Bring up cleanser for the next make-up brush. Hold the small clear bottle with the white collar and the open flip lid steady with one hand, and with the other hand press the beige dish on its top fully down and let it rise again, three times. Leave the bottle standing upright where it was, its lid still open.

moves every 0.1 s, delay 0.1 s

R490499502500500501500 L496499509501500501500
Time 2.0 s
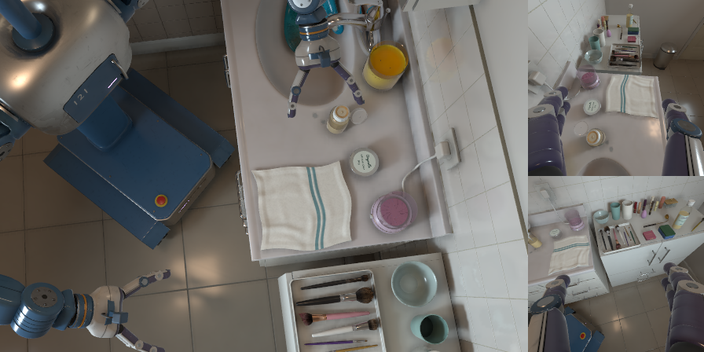C578 R446761235576565496493502400126t500425646i512574647m488574647e329690271 L530761345520563425402507480126t500575645i512426647m488426647e466694450

L497500509
L498505509501498500500
L500512510501494500500
L503521512501491500500
L505528514501489500500
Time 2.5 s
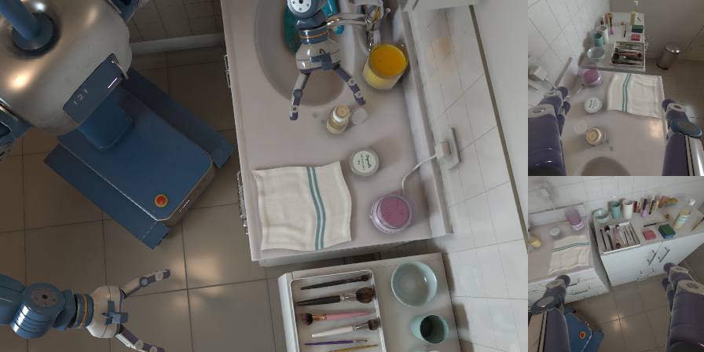C578 R445761235575566496493502400126t500425646i512574647m488574647e329690271 L533767345525565428404507473126t500575645i512426647m488426647e468694448

L505533516501487501500
L508538515497484500500
L504531512494480493500
L499531520498480492500
L496538533502479495500
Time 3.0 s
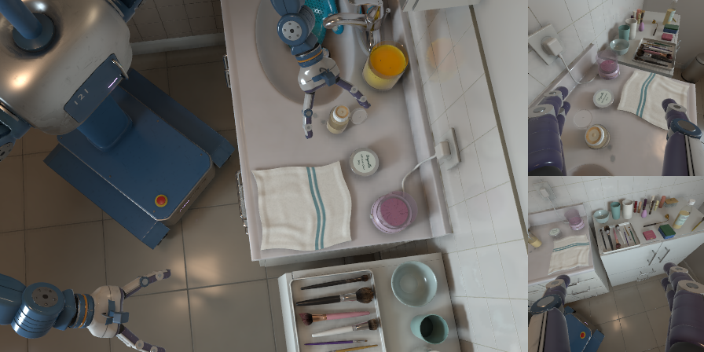C578 R446761235575566496493502400126t500425646i512574647m488574647e329690271 L539787347549560437417510445126t500575645i512426647m488426647e476699441

L496536533498479496500
L494528526494481495500
L491523522492484494500
L488518520492486494500
L486514520491488494500
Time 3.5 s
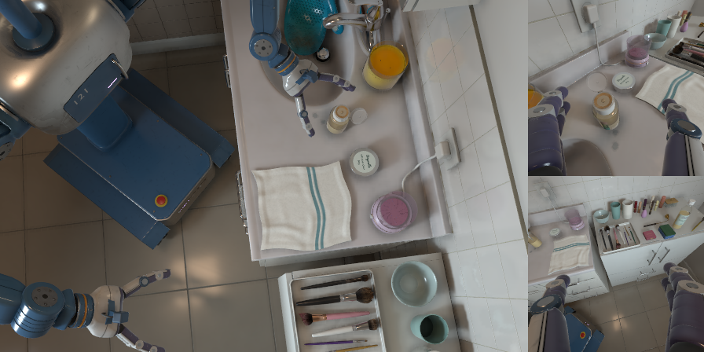C578 R446761235575566496493502400126t500425646i512574647m488574647e329690271 L536803359572549451440509420126t500575645i512426647m488426647e485709438

L485508520491490494500
L486505519492491495500
L488503517493493496500
L490501513494495496500
L493499510496496497500
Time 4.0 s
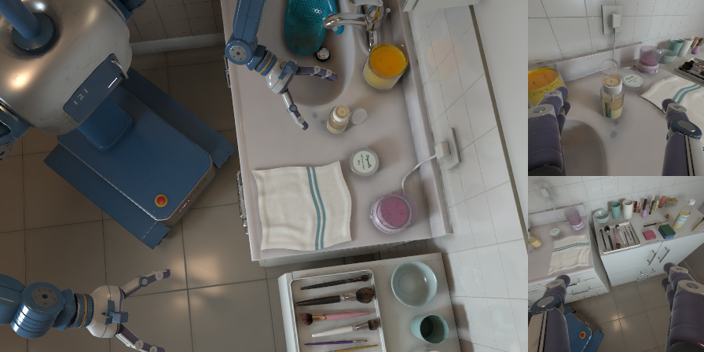C578 R445761235575566496493502400126t500425646i512574647m488574647e329690271 L530806365583536456453501412126t500575645i512426647m488426647e490716434

L496499507
hold
hold
hold
hold
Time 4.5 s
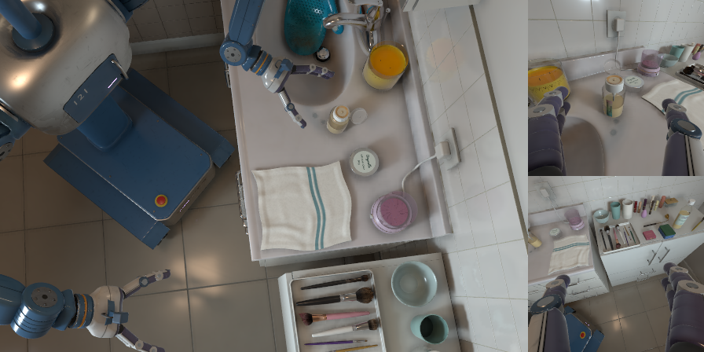C578 R445761235575566496493502400126t500425646i512574647m488574647e329690271 L529807366584534457454500411126t500575645i512426647m488426647e490716432

hold
L499497506
hold
hold
hold
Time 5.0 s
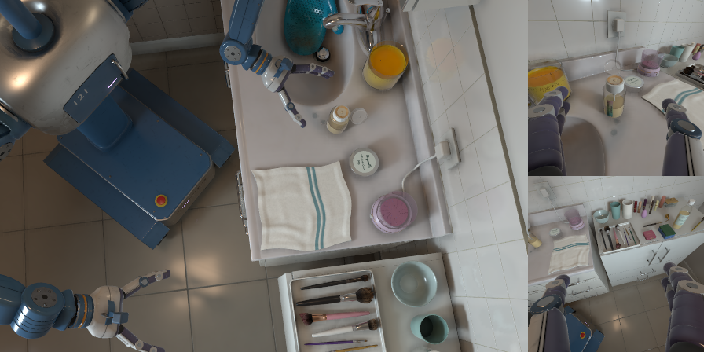C578 R445761235575566496493502400126t500425646i512574647m488574647e329690271 L529806366584534457454500411126t500575645i512426647m488426647e490717434

hold
L503504502t500490500i500511500m500511500
L507510500t500488500i500512500m500512500
L511516497500501500500t500489500i500511500m500511500
L515520495t500492499i500510499m500510499
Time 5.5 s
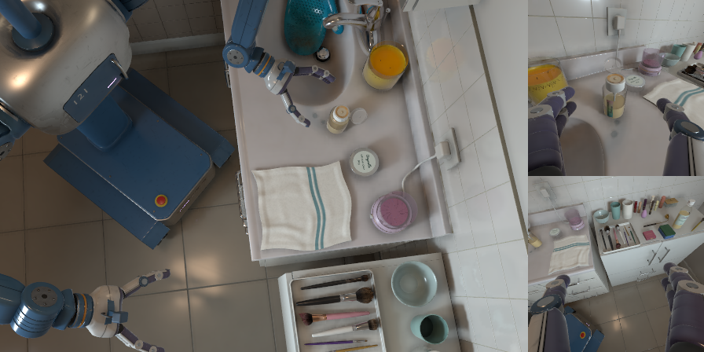C578 R445761235575566496493502400126t500425646i512574647m488574647e329690271 L532810365584534457454500411109t500564646i512438647m488438647e492717424

L516520495t500493500i500511500m500511500
L516518495t500494500i500511500m500511500
L514514495t500494500i500512500m500512500
L513511495t500493500i500510500m500510500
L511508496t500492500i500505500m500505500
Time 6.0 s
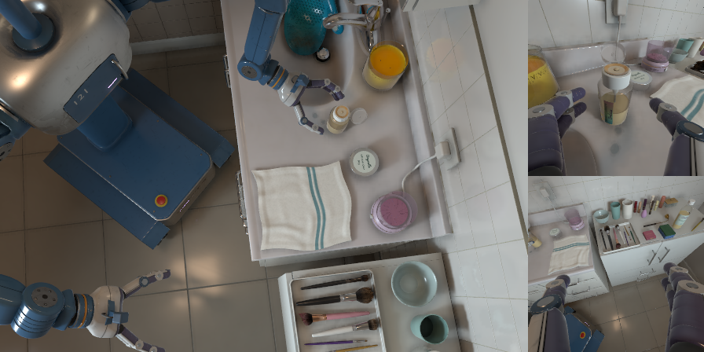C578 R445761235575566496493502400126t500425646i512574647m488574647e329690271 L541820361583534456454500411084t500555646i512453647m488453647e494721408

L509507497t500492500i500504500m500504500
L508504498i500501500m500501500
L507503499t500498500i500506500m500506500
L505502500t500499500i500501500m500501500
L503501500t500497500
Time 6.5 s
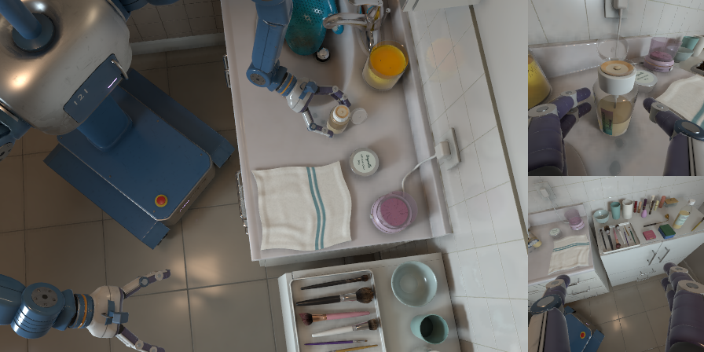C578 R445761235575566496493502400126t500425646i512574647m488574647e329690271 L546823358583534456454500411072t500548646i512459647m488459647e494723403

Lt500491500i500505500m500505500
Lt500497500i500499500m500499500
L499499503t500496500i500505500m500505500
Lt500496500i500505500m500505500
Lt500488500i500512500m500512500
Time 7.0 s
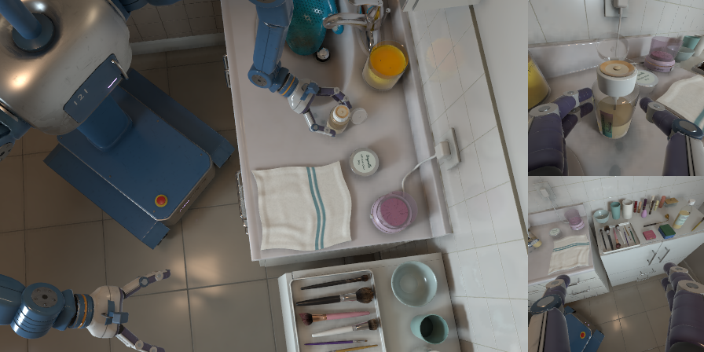C578 R445761235575566496493502400126t500425646i512574647m488574647e329690271 L546823358583534457454500411063t500541646i512462647m488462647e494723403

Lt500488500i500512500m500512500
Lt500492500i500502500m500502500
Lt500493498i500505499m500505499
Lt500484495i500511497m500512497
Lt500478493i500518495m500519495
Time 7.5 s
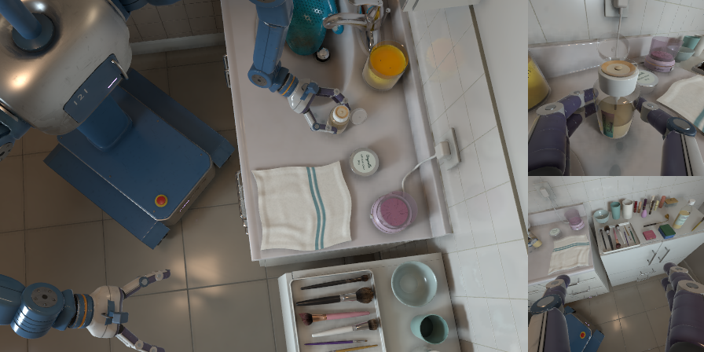C578 R445761235575566496493502400126t500425646i512574647m488574647e329690271 L546823358583534457454500411048t500533646i512468647m488467647e494723403

hold
Lt500476493i500520495m500522495
Lm500521495
hold
hold
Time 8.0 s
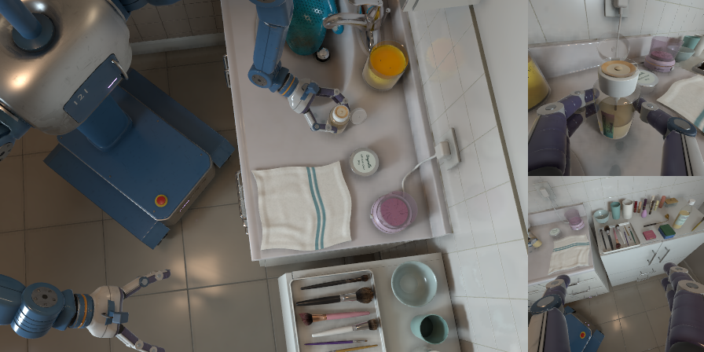C578 R445761235575566496493502400126t500425646i512574647m488574647e329690271 L546823358583534457454500411046t500532645i512469646m488468646e494723403

hold
hold
L499499503
hold
hold
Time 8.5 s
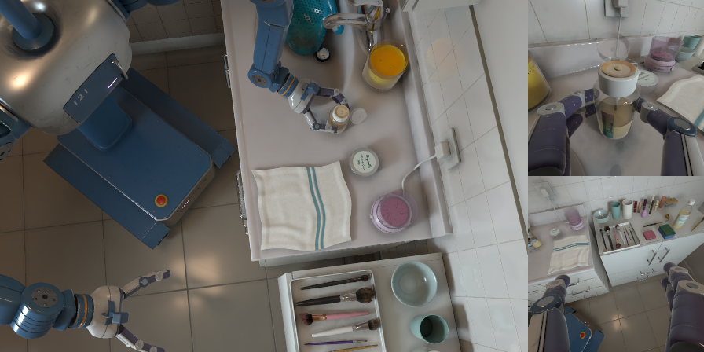C578 R445761235575566496493502400126t500425646i512574647m488574647e329690271 L546823358583534457454500411046t500532645i512469646m488468646e494723403

hold
R492501495499500502500 L498495502
R495503486498501505500 L498490501
R502504476496500510500 L497483497500503500500
R511504469494498513500 L493477492500507500500
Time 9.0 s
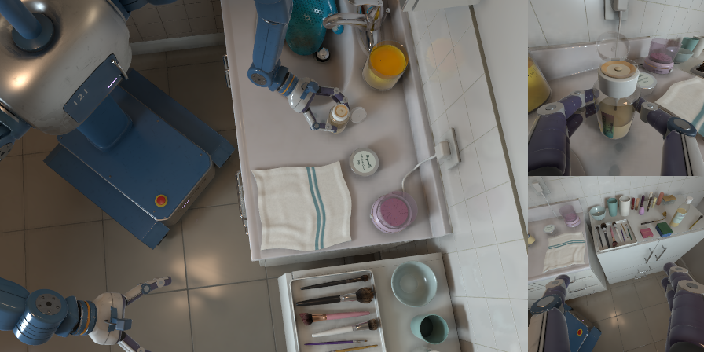C578 R447763228570571494493498400126t500425646i512574647m488574647e338687272 L545819357583534455452500412046t500532645i512469646m488468646e493720406

R525502472492494513500 L488475483500511500500
R535501480491491512500 L483479475500513500500
R542502494492488509500 L480485468500515500500
R547504505494486507500 L477489464500516500500
R547506515495486504500 L476492463500516500500
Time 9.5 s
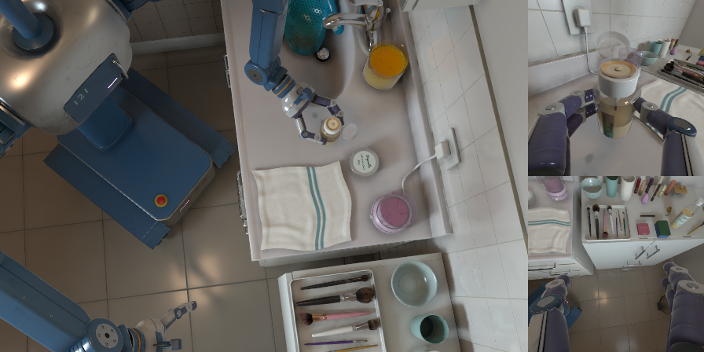C578 R467765220555584495514485402126t500425646i512574647m488574647e374687277 L536810341569535437433500426046t500532645i512469646m488468646e489711403

R544508523497486502500 L477495463500516500500
R541509528498486501500 L476497463500516500500
R538511530499486500500 L476499463500516500500
R536512533499487499500 L476500462500516500500
R534513536500487499500 L476501462500516500500
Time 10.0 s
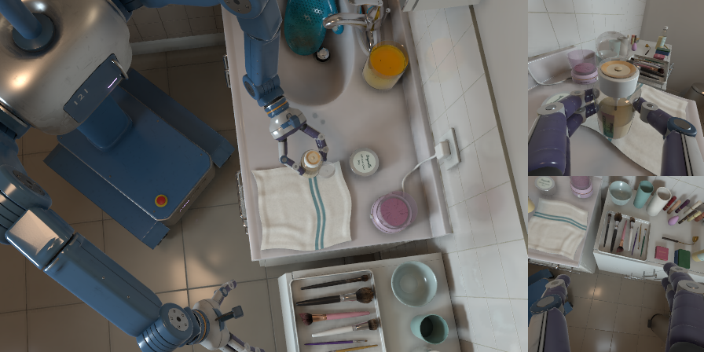C578 R491771235552586505539482410126t500425646i512574647m488574647e396696284 L524809320548535420414500449046t500532645i512469646m488468646e482709385

R531513538501487498500 L476502463500516500500
R530514540501487498500 L476502462499517500500
R528515541501488498500 L477501462499516500500
R525516542502488498500 L477501464500515500500
R522517544503488498500 L480501469500513500500
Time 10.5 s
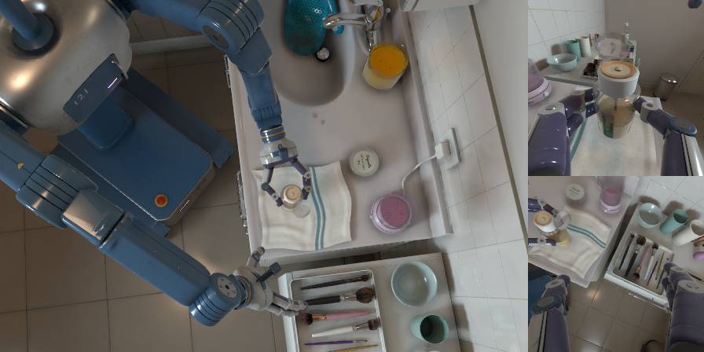C578 R509780256550585519559483421126t500425646i512574647m488574647e410706291 L512811299523535409403500475046t500532645i512469646m488468646e475712369

R518517543503488498500 L484500475500510500500
R514515539503490499500 L488500483500508501500
R509512532503492499500 L492499491499505501500
R502509523502495499500 L496499497499502500500
R497508516502497500500
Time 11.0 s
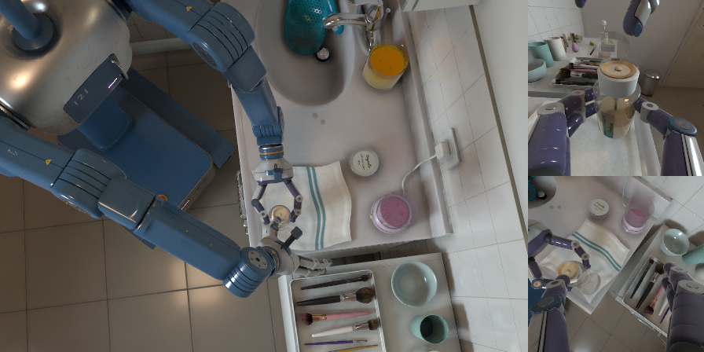C578 R518786273548583530571484431126t500425646i512574647m488574647e417715295 L507812290512535407401500487046t500532645i512469646m488468646e472714364

R494506511 L497498501
hold
hold
hold
hold
